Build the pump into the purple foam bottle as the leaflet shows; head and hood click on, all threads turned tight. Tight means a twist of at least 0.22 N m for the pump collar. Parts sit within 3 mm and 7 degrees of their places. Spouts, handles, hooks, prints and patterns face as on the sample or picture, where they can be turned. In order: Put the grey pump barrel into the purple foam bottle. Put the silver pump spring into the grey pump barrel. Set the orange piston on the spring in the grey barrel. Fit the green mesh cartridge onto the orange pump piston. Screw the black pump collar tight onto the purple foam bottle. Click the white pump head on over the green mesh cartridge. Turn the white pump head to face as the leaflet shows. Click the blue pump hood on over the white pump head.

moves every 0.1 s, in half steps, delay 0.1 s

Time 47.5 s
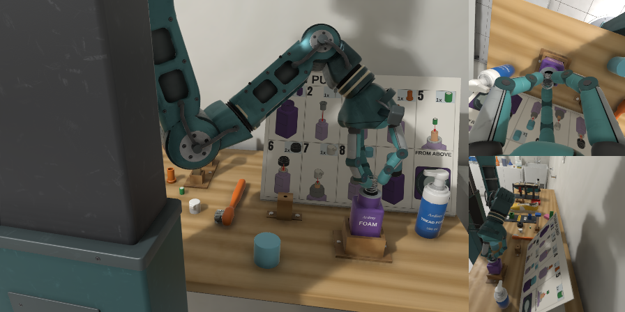C526 R558581400515597479409521535016t500485652i515509652m486508652e479560399

R500512500t500503499i496498498m504499498
R500510500t500501500i499499500m501500500
Rt500499500i501500500m499500500
Rt500499500i501501500m499501500
R500500500t500498500i502501500m498501500
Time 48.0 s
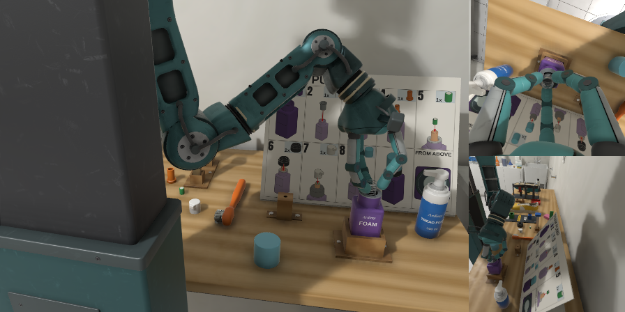C526 R558583400514597479408521535018t500484652i516509653m485509652e478560398

Rt500498500i502501500
Rt500497500
hold
Rt500498500m499501500
hold
Rt500499500
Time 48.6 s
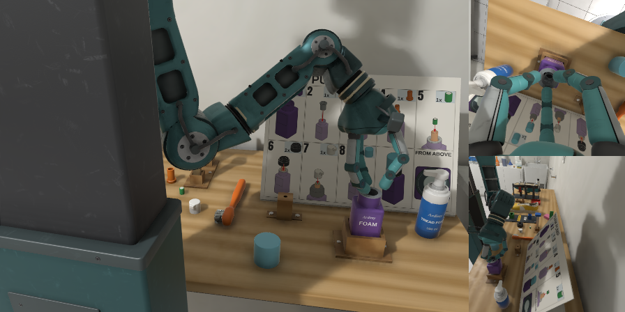C526 R558583400514597479409521535024t500480652i518510653m483510652e478560398

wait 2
R496498501501500499500t500494500i505503500m495503500
R491496503503500494500t500489500i510506500m490506500
R486498505503498492500t500488500i511506500m489506500
R481502506505498490500
R480506508506498489500
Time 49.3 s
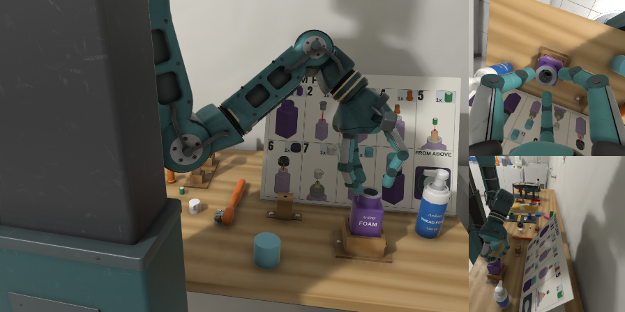C526 R556582401518597482409524534045t500468652i527515653m473515652e475561397

R478508509507498488500
R478512509506498489500
R480514508505500490500
R484512507503500492500
R490512504503498494500
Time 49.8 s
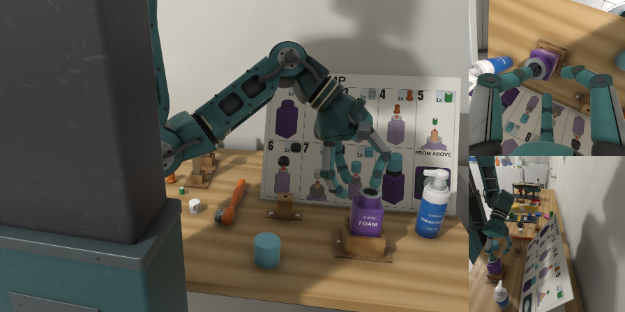C526 R551585403528595487412531535051t500466652i529517653m471517652e464562393

R496516501
R497522500501500499500
R500520500
R500518500
R500512500
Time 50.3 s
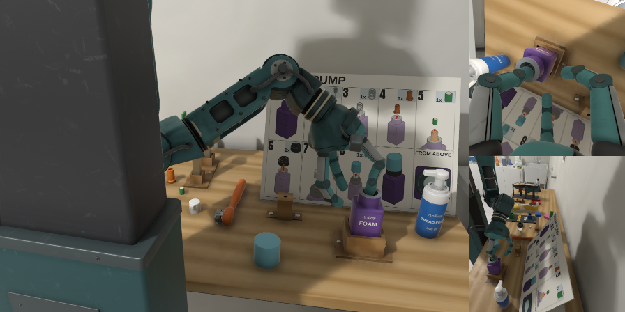C526 R550589404531594488412533535051t500466652i529517653m471517652e460562391

R499508499
hold
R500500497
R502500496
R502500496
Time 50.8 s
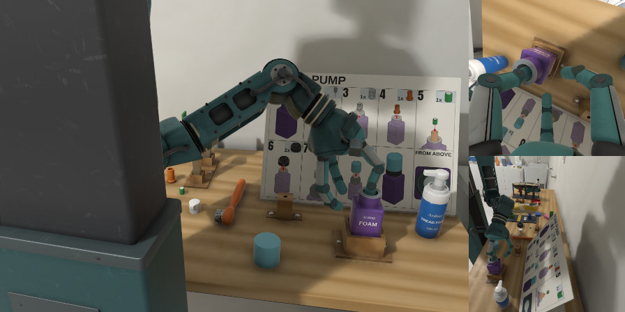C526 R550591403531594488412533535051t500466652i529517653m471517652e459562391

hold
R500498500
R500494500
R501488501
R501480501
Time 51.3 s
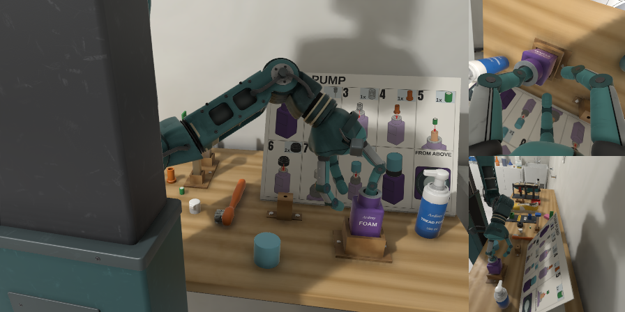C526 R550590403531594488412533535051t500466652i529517653m471517652e459562391

R499476501
R499476501
R500478500
R500484500
R500490500
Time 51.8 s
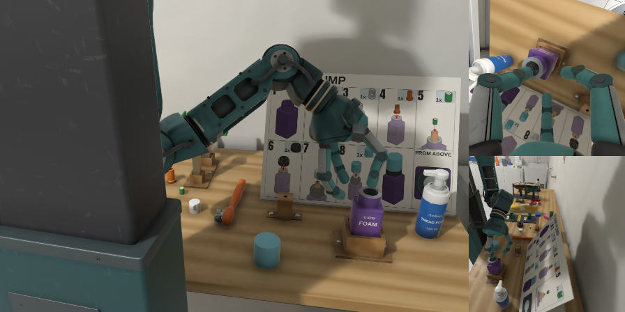C526 R550584403531594488412533535051t500466652i529517653m471517652e461562392

hold
hold
hold
R500496500
R500484500e501484501
R500468500e500466500
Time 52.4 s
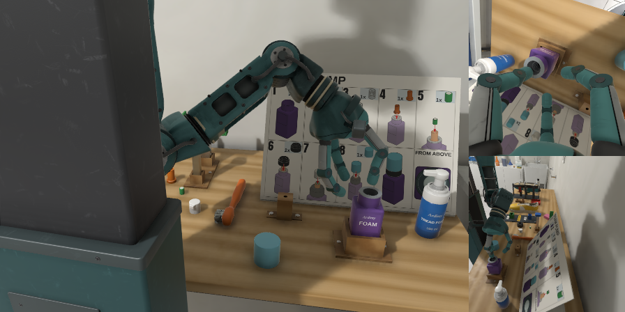C526 R550583403531594488412533535051t500466652i529517653m471517652e462562392

R501454499e501456501
R499446499e506456503
R500452500e504458502
R500460500e501460501
R500464500e500460500
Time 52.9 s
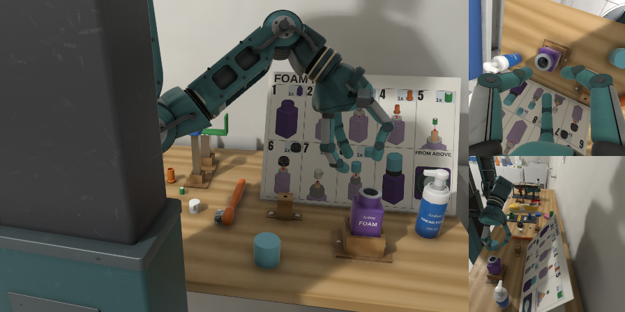C526 R550571403531594488412533535051t500466652i529517653m471517652e462552393

R500462500e500460500
R500466500e499460499
R500476500e494462497
hold
hold
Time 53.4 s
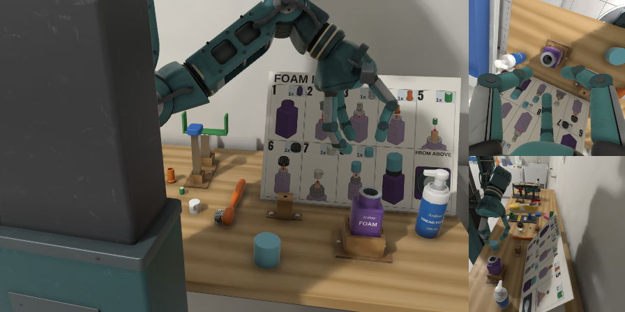C526 R550562403531595488412533535051t500466652i529517653m471517652e462541392

hold
hold
hold
R500498500 B498500500
B489500500
B474500500
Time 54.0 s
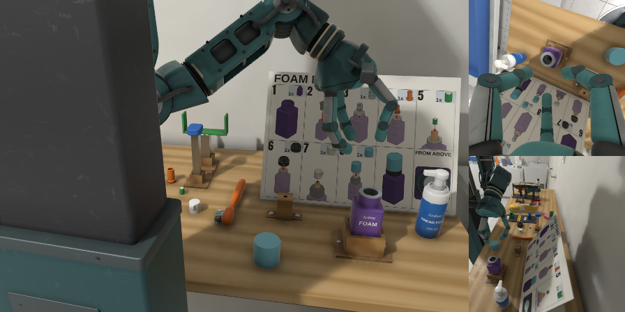C526 R550563403531594488412533535051t500466652i529517653m471517652e461541392

B459500500
B448500499
B442500499
B440500499
B443500499
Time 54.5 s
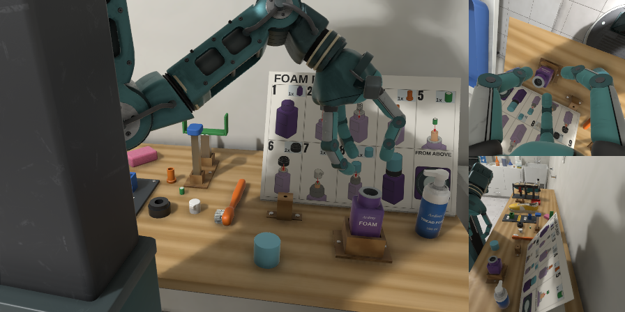C526 R545562381531594488412533535051t500466652i529517653m471517652e457541371

B451500499
B462500500
B476500500
B490500500
hold
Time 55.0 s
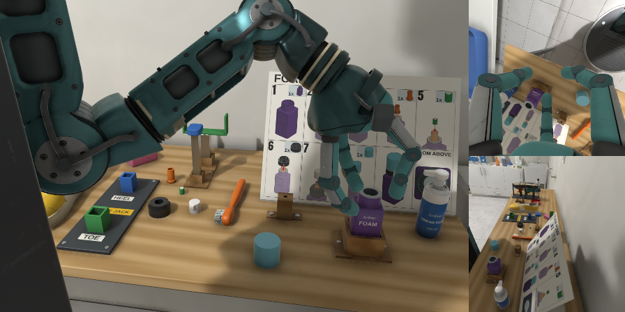C526 R540562357531594489412533535051t500466652i529517653m471517652e451541348

hold
hold
hold
hold
R491496503500498500500t500503500i497498500m503498500
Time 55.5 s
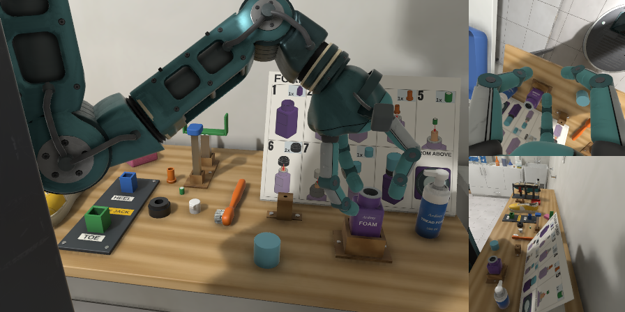C526 R540563358531594488412533535051t500466652i529517653m471517652e451541348

R483496516500496500500t500509500i496497500m504498500
R464504537500492500500t500505500m504498500
R446512554500490500500t500505500i496497500m504498500
R432522562501486501500t500503500i496497500m504498500
R427526566501484501500i496498500m504498500
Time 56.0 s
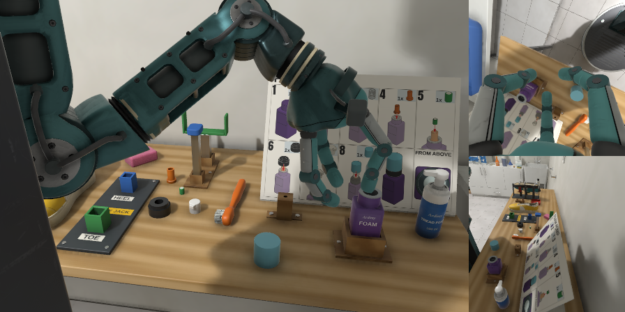C526 R533563365531594490411533530040t500473652i525514653m475515652e447540345

R426530567501484501500t500502499i497498499m503498499
R426532570500484503500t500509497i488493495m512493495
R427532571500484503500t500502499i497498499m502499499
R427532571500484503500t500507498i490494496m509495496
R426532570501482501500t500496502i505503503m495503503
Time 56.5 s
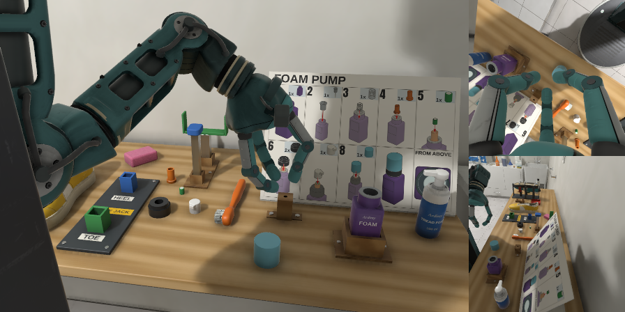C526 R513571383532595494407533517021t500481650i515509650m484509650e444539336

R424530571501482501500t500496502
R424530571501482504500i507504503
R426528573501480504500
R426528573500480503500
R426528573500480503500
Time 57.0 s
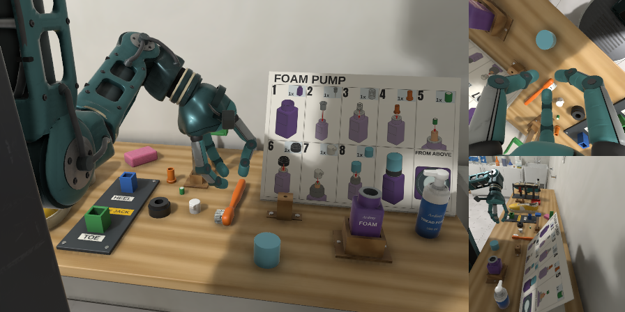C526 R493579402532595500405532501031t500476652i520512653m480512652e450540338

R424528574500480503500
R426526573500480503500
R426526573500480503500
R427526574500480503500
R428526576500480503500
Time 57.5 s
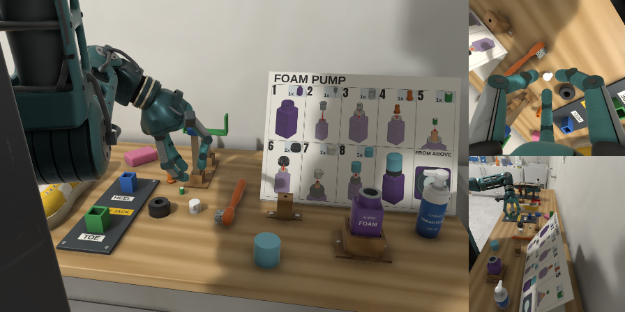C526 R473586422531595505407531483031t500476652i521512653m479512653e450540351

R430524574500478503500
R434524579500478503500
R440524582500478503500
R455524589501476504500
R473522594500476506500
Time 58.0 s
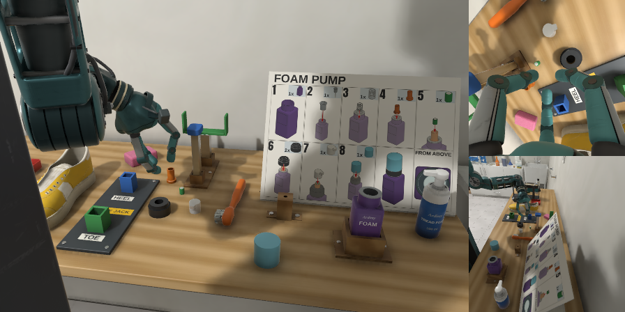C526 R455593443528595510411530465031t500476652i521512653m479512653e444538369

R503520588500480506500
R523520574500484506500
R525522547
R518520522501496501500
R508512506
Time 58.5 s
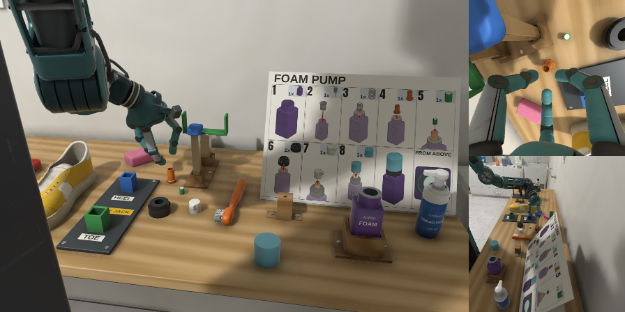C526 R455599463523597513417526451031t500476652i521512653m479512653e442531385

R501504499
hold
hold
R503508500
R507520499
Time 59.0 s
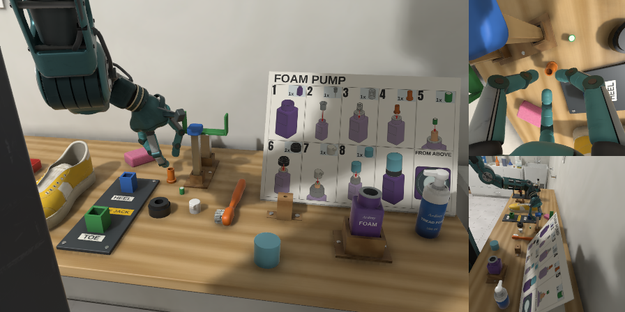C526 R455601464522597513417526451031t500476652i521512653m479512653e442531386

R508532500
R508538500t500503500i497498500m503498500
R506532500t500509500i492496500m507496500
R503522500t500502499i497499499m502499499
R500512500t500505498i493496497m507496497
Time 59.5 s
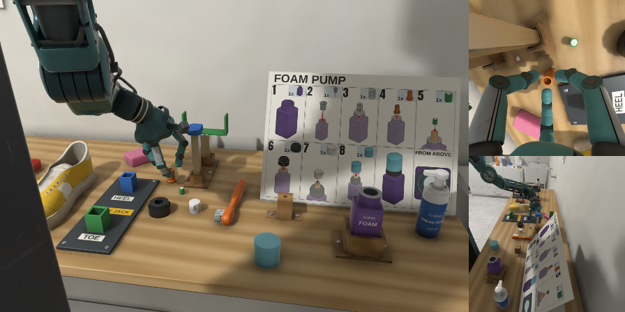C526 R457608464522597513417526451026t500479653i518511653m481511653e442529389

Rt500503500i497498500m504498500
Rt500503501m503498501
Rt500498501i501501501m498501501
Rt500502498i496497497m504498497
Rt500507496i491495494m509495494
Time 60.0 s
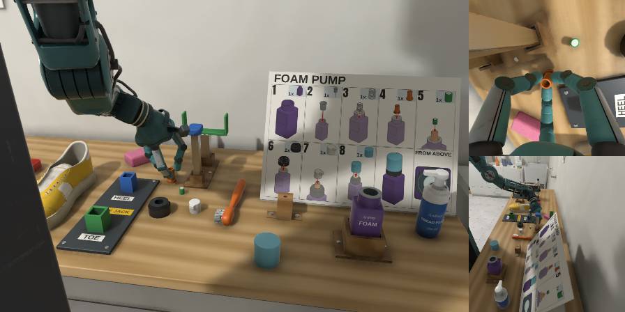C526 R457610464522597514417526451017t500483653i514508653m486508653e442529390

R500498500t500511494i486492491m514492491
R500488500t500512494i485491491m515491491
R499476499
R492472486
R487474468500502500500
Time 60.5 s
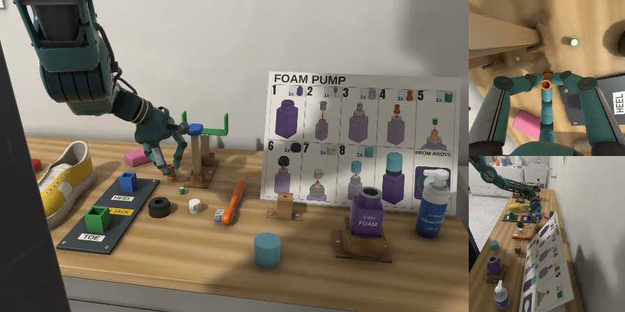C526 R457607464522597514417526451013t500485651i512507650m487507650e442530388

R486480450501504499500
R491484437500504497500
R509486434500506497500
R527482439500506497500
R545480446499508499500
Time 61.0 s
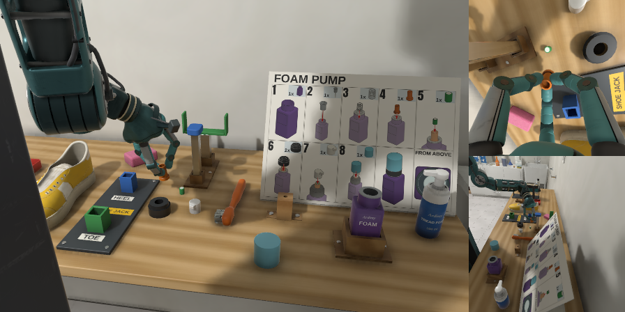C526 R455602451524596513416528454013t500485651i512507650m487507650e444536373

R558476451500508500500
R575472454500508500500
R588470453500508500500
R593470453500508500500
R595470455500508500500
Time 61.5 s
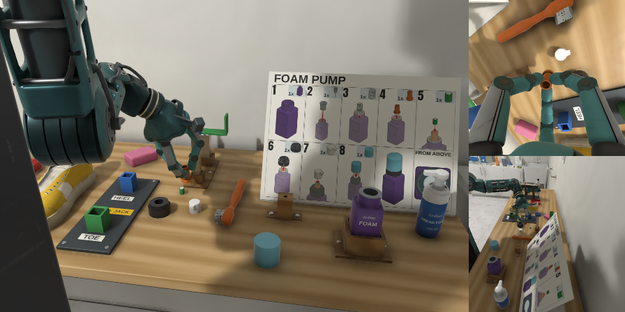C526 R472595437525596512413528460013t500485651i512507650m487507650e450540358

R598470455499508499500
R599472456499508499500
R597474458500508500500
R597474458500508500500
R597472458499508499500
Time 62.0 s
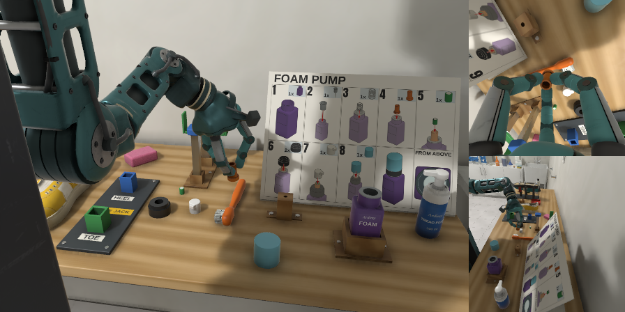C526 R498587425525596510410527466013t500485651i512507650m487507650e452541350

R600472458499506499500
R599474459500506500500
R597474458500506500500
R600474458499506499500
R600476458499506499500
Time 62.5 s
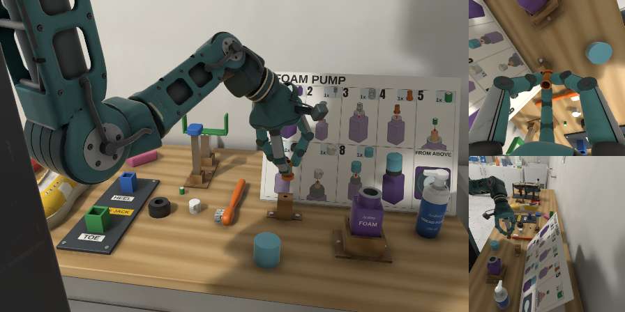C526 R525580414524597508408526471013t500485651i512507650m488507650e455540352

R599478459
R597480458501504499500
R589488460500504497500
R575496468499504499500
R547508480
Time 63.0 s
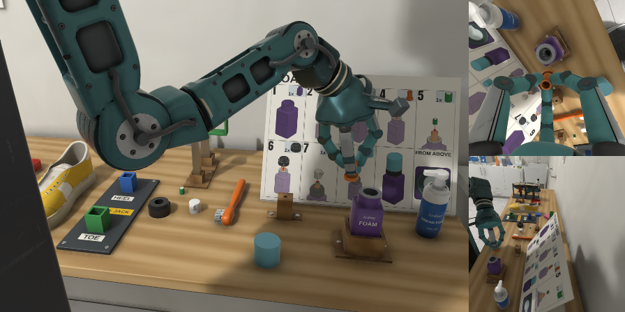C526 R551575402525597507407526475013t500485651i512507650m488507650e467539358

R522514491
R506512497
hold
hold
R499508501495502510500
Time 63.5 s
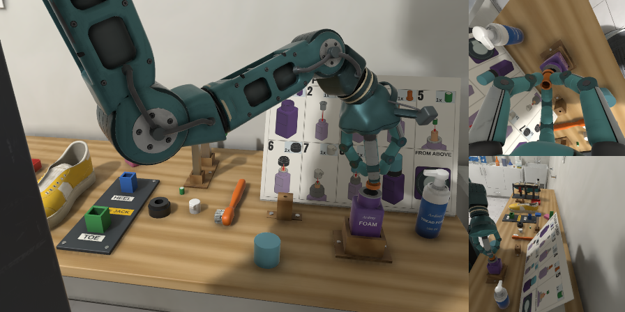C526 R558577399525597506406526476013t500485651i512507650m488507650e471538359

R501514501492504518500
R503512503495514513500
R501510501500528506500
R499506501501548501500
R497504503500562500500
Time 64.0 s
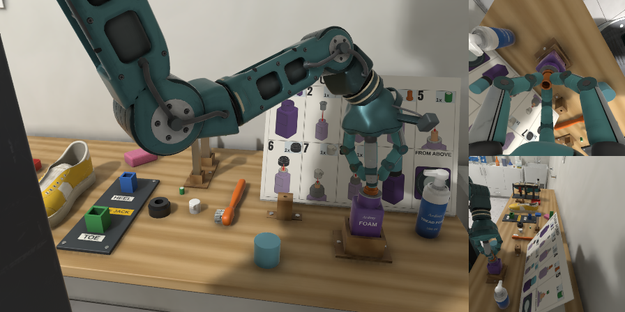C526 R558580400517599501402517486013t500485651i512507650m488507650e475536362

R499504501499568499500
R500506503499568501500
R503508503499556501500
R500508503500540500500i485492491m515493492
R500508500500522500500i485492491m514493492
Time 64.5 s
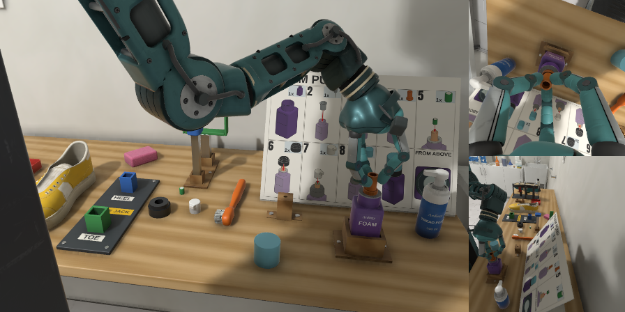C526 R558580400515598492410517541013t500485651i512507650m488507650e481531371

R499506499i485492491m515493492
Ri485492491m515493492
Ri485492491m515493492
Rt500513493i482490489m518492490
R499506501t500516491i479488486m521490487
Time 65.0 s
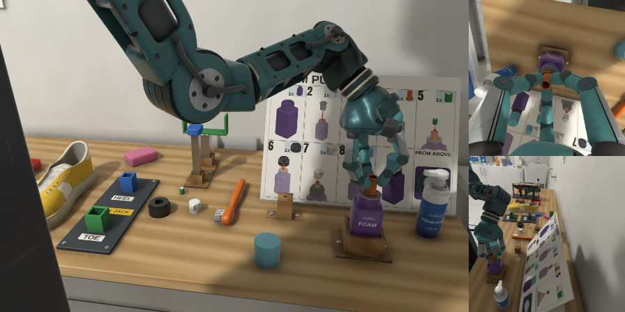C526 R558581400515598490415517549013t500485651i512507650m488507650e483530373

R500510503i478488485m521489486
R501514501t500516491i478488485m521489486
R500514500i478488485m521489486
R500514500i478488485m521489486
R500514500i478488485m521489486
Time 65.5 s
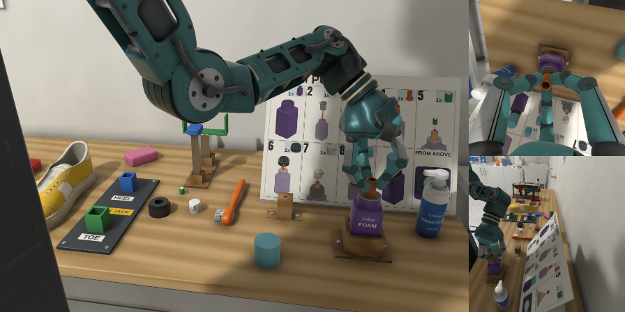C526 R558583400515598491415518549012t500485650i512507650m488507650e483530373

R500512500i478488485m521489486
Ri478488485m521490486
Ri479488486m521490487
Rm521490487
Rt500513494i484491490m516492491
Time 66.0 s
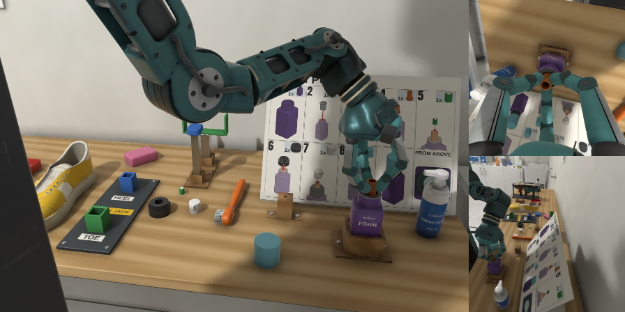C526 R558583400515598491415518549012t500485650i512507650m488507650e483530373

R500506500t500504498i494497497m506497497
R499504501t500499500i500500501m499500500
R500504500t500499500i501500500
R500502500t500499500m499500500
R500490500i500500499
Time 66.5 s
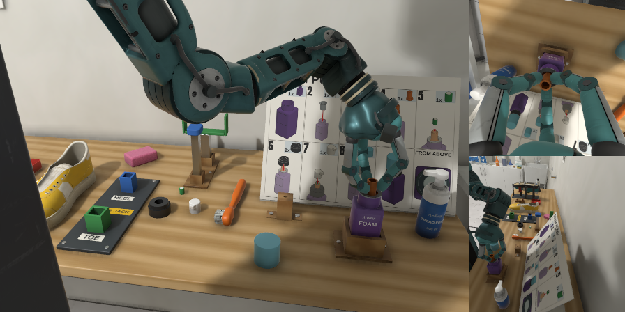C526 R558583400515598491415517549016t500483651i513508651m487508650e483530373

R497474500t500501499i499499499m501499499
R493464504500498500500t500502499
R484464509501496501500
R460478519501488501500t500502499i498499499
R434492532504482502500
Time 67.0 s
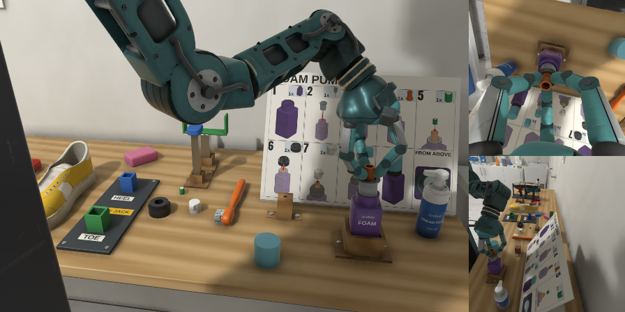C526 R555576401514599492413517547016t500483651i514508650m486508650e482531373

R414506543506476503500t500503499m502499499
R401516549507474504500m503498500
R395530549507472504500t500505499m501500500
R401530552507470504500t500499501i503502501m498501501
R404532549508470506500t500496502i504502502m496502502
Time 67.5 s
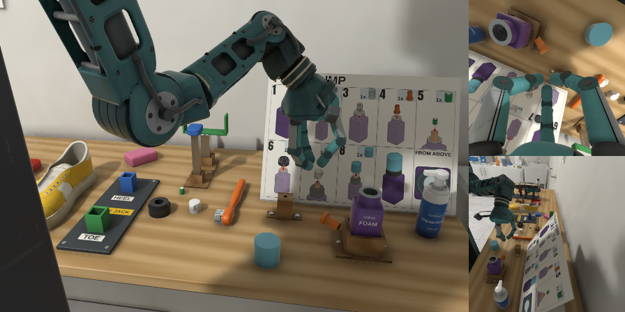C526 R531579413514599500405513527011t500486650i512507650m488507650e468536368

R407534547508472506500t500495502i505503502m495503502
R407534547508472506500i503502502m496502502
R405536548507472507500t500498501
R404536549507472507500i501501501
R405536548507472507500
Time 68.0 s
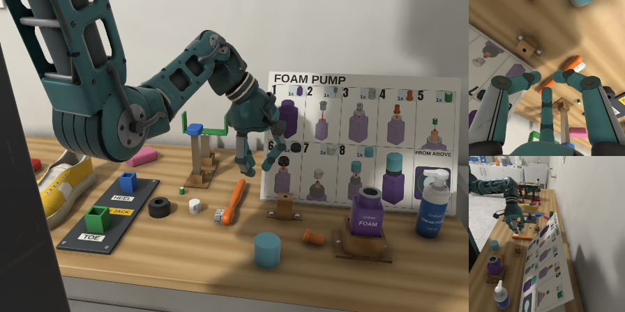C526 R506588426508599509400507501023t500481652i517510652m483510652e458539362

R407534550507470507500t500499500
R408532548507470507500
R405530548507472507500
R405530548504474507500
R414532546504476507500
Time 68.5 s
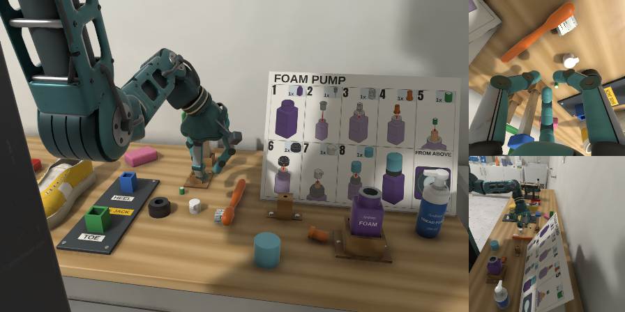C526 R480597440499599515403503475024t500480652i517510652m483510652e454539361

R425534540503478506500
R451532527501486504500
R477526513501492501500
R493514504
R497504500501500501500
